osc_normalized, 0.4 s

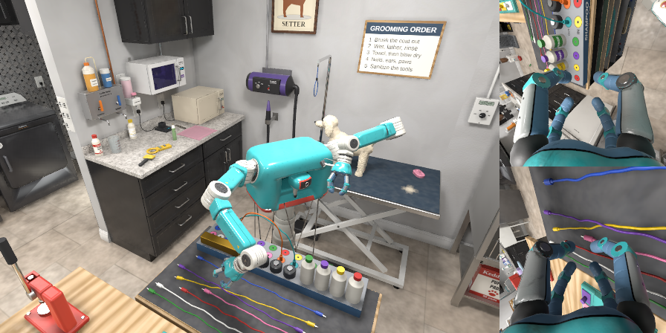R 439 -527 1016, -50 -39 -77, 86 -26 -44, 32, tips 0 -23 123, 23 0 123, 0 23 123, -23 0 123. L 370 27 1209, 36 -43 -83, -92 1 -40, 44, tips 0 29 123, 29 0 123, 0 -29 123, -29 0 123. Base. Camera 1201 -733 1923, -81 34 -48, 39 92 -1

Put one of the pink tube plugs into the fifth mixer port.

[-0.002, -0.184, -0.282, -0.003, 0.061, 0.066, 0.49, 0.000, 0.000, 0.000, 0.000, 0.000, 0.000, 0.000, 0.000, 0.000, 0.000, 0.000, 0.000, -0.094, -0.277, 0.005, -0.034, -0.041, 0.106, 0.31, 0.000, 0.000, 0.000, 0.000, 0.000, 0.000, 0.000, 0.000, 0.000, 0.000, 0.000, 0.000, -0.003, 0.000, 0.000]
